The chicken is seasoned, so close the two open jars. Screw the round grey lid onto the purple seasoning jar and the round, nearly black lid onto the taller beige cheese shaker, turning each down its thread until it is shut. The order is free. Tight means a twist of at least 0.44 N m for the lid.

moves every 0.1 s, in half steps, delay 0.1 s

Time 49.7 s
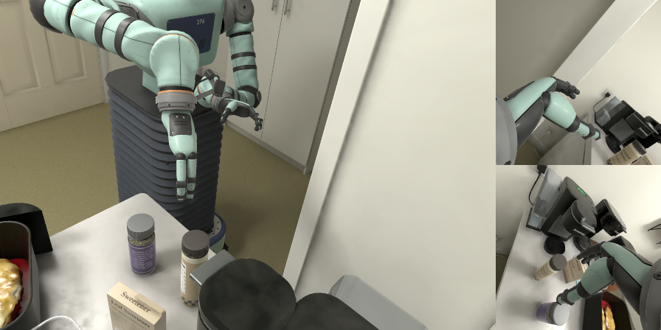C536 R486601377500600500519500402074t512496604i518582605m503582605e416553438 L511617457497500400400500503074t512504605i518417605m503418605e519650560

hold
hold
R499496504
hold
hold
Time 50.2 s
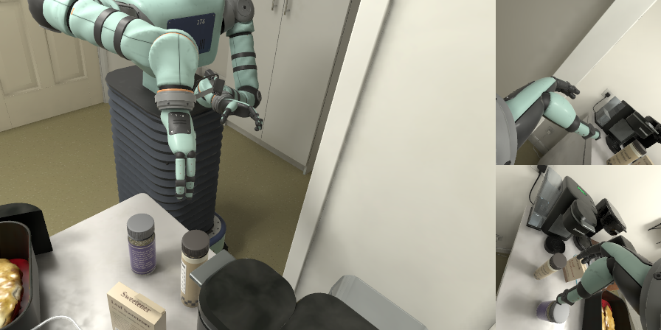C536 R486601377500600500519500402074t512496604i518582605m503582605e416553438 L511617457497500400400500503074t512504605i518417605m503418605e519650560

hold
hold
hold
hold
hold
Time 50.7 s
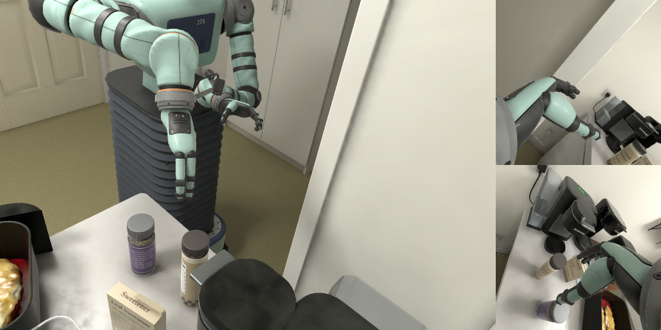C536 R486601377500600500519500402074t512496604i518582605m503582605e416553438 L511617457497500400400500503074t512504605i518417605m503418605e519650560

done
